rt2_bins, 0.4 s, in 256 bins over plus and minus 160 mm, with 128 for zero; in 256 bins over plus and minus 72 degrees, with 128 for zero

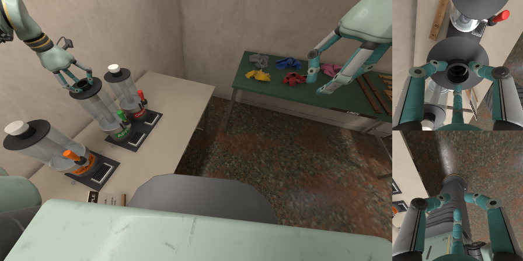R 384 -251 1352, 0 0 -100, -82 -58 0, 32, tips 0 -24 147, 21 12 146, -21 12 146. L 525 525 1199, 13 -4 -99, 52 -85 10, 44, tips 0 31 146, 26 -15 146, -26 -14 146. Base. Camera 100 8 1527, 58 6 -81, 10 -100 0

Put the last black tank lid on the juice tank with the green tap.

0 128 128 128 128 128 128 198 128 128 128 128 128 128 128 128 128 129 128 125 131 139 128 202 128 128 128 128 128 128 128 128 128 128 128 128
